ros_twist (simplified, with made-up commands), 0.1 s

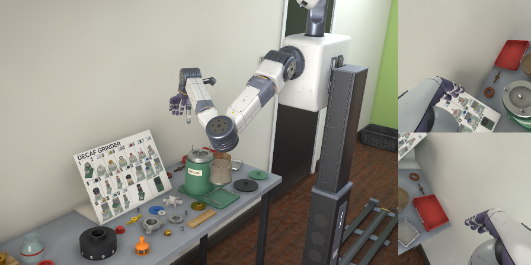R 450 -306 394, 0 1 -100, 87 50 1, 96, tips 15 -12 123, 21 106 124, 4 106 125, -13 107 122, -28 104 102. L 450 294 399, 0 1 -100, -87 50 0, 96, tips 15 12 123, 21 -106 124, 4 -106 125, -13 -107 122, -28 -104 102. Base. Camera -647 1550 961, 59 -73 -36, -77 -64 3

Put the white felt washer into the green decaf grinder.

right_twist: {linear: {x: 0.000, y: -0.003, z: -0.001}, angular: {x: 0.00, y: 0.00, z: 0.00}}
right_gripper: {position: 0.096}
right_thumb: {thumb_x: 0.000, thumb_y: 0.000, thumb_z: 0.000}
right_index: {index_x: 0.000, index_y: 0.000, index_z: 0.000}
right_middle: {middle_x: 0.000, middle_y: 0.000, middle_z: 0.000}
right_ring: {ring_x: 0.000, ring_y: 0.000, ring_z: 0.000}
right_little: {little_x: 0.000, little_y: 0.000, little_z: 0.000}
left_twist: {linear: {x: 0.000, y: 0.000, z: 0.000}, angular: {x: 0.00, y: 0.00, z: 0.00}}
left_gripper: {position: 0.096}
left_thumb: {thumb_x: 0.000, thumb_y: 0.000, thumb_z: 0.000}
left_index: {index_x: 0.000, index_y: 0.000, index_z: 0.000}
left_middle: {middle_x: 0.000, middle_y: 0.000, middle_z: 0.000}
left_ring: {ring_x: 0.000, ring_y: 0.000, ring_z: 0.000}
left_little: {little_x: 0.000, little_y: 0.000, little_z: 0.000}
cmd_vel: {linear: {x: 0.000, y: 0.257}, angular: {z: 0.00}}
